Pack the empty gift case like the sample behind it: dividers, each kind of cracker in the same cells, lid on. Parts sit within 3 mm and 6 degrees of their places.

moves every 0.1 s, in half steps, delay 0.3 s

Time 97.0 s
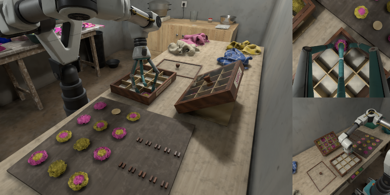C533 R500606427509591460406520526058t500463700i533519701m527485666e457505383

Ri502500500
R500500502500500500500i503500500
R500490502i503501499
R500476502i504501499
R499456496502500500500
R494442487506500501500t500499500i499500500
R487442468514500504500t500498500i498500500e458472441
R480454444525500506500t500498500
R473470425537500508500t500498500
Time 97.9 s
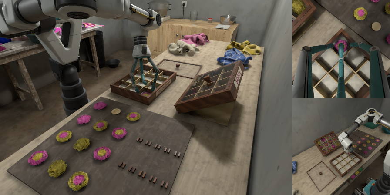C533 R500602427509591461406520526060t500463700i537520700m527485666e455503381

R469482412543500511500
R466486406547500511500
R466488404547498511500
R466490404547498509500
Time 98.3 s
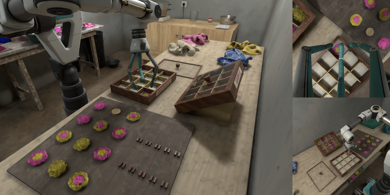C533 R497596420506596471405515528061t500461700i535520700m527485666e447501369

R468490404547498509500
R470498415541500508500
R476510430535500507500
R481526451525500506500
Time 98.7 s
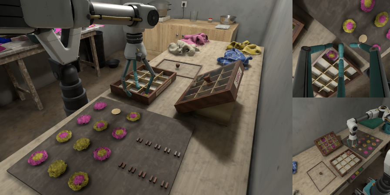C533 R491595406500600497404501529061t500460700i535520700m527485666e427509347

R490536472
R496534489
hold
hold
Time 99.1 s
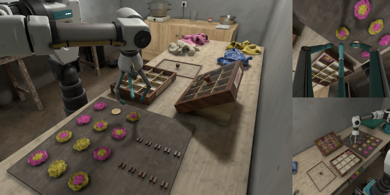C533 R487597394496598520405490528061t500460700i535520700m527485666e412519336

R500502502
hold
hold
Rt500498500i502501500
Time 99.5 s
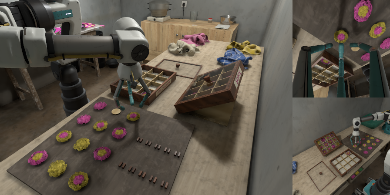C533 R486600393495598521405489528061t500460700i535520700m527485666e411521336

hold
Rt500498500
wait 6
R503506494
R505514483
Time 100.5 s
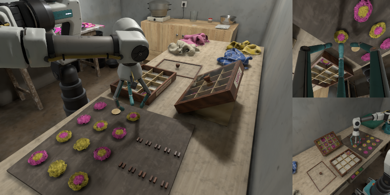C533 R486601393495598521405489528064t500458699i537521700m527485666e411521336

R508524473e496508497
R508530471
R508530477
R504528488
R501518496
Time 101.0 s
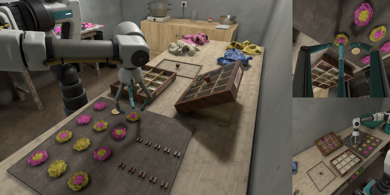C533 R487604389495598521405489528064t500458699i537521700m527485666e411522336

R500510500
hold
hold
hold
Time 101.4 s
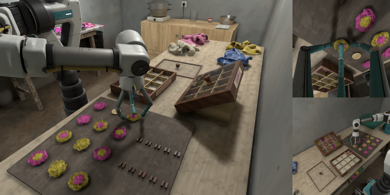C533 R488608387495598521405489528064t500458699i537521700m527485666e411524336

hold
Rt500506500i493496500
hold
Rt500506500i494497500
Rt500504500
Rt500506500i497498499
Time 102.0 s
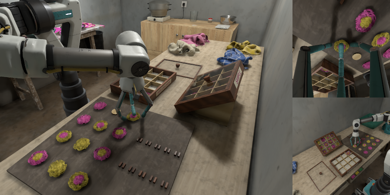C533 R488608387495598521405489528059t500461700i533519700m527485666e411524336

Rt500506500i496496499
Rt500506500i496495499
Rt500506499i495493499
Rt500505499i495492499
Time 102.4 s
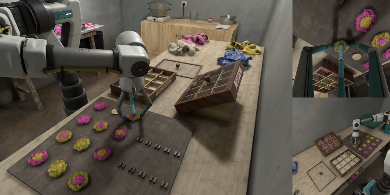C533 R488608387495598521405489528055t500465700i530519700m527485666e411524336

Rt500503499i496491499
hold
hold
hold
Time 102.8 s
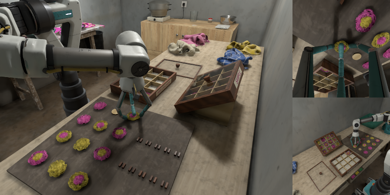C533 R488608387495598521405489528054t500467700i531518700m527485666e411524336

R499482504
R499468506
R499452522494500499500
R496448542486500498500
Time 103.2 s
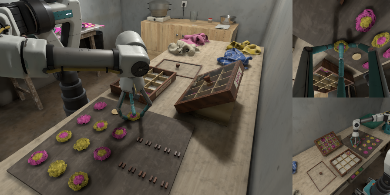C533 R488608387495598521405489528054t500465700i531517700m527485666e411524336

R495450576474500496500
R492458604465500493500
R491462626459500492500
R490466634455500489500
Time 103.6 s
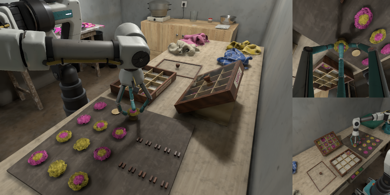C533 R488601390496598517405491528054t500465700i532517700m527485666e414518337

R489466638453500489500e619414611
R489468636453500489500
R488468634455502489500
R489474628457502489500
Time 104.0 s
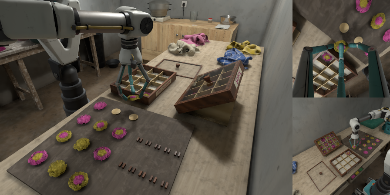C533 R487595408501600494404502529054t500465700i532517700m527485666e431506350

R490490608465502493500
R492508582473500494500
R494526550483500495500
R496534526
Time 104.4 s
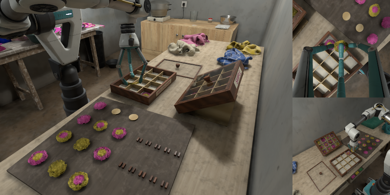C533 R486591426506596472405514528054t500465700i532517700m527485666e445496369

R498528510
hold
hold
hold
